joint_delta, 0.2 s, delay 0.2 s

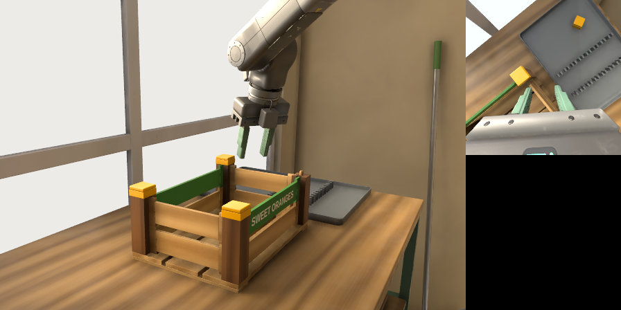R joints -18 48 75 -6 40 17, 687 114 147, 30 2 -95, 8 -100 0, 46. Torso joints 484. Base. Camera -106 479 331, 91 -36 -22, -37 -93 2

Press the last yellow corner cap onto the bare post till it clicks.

R553603343462531587500 B500500500
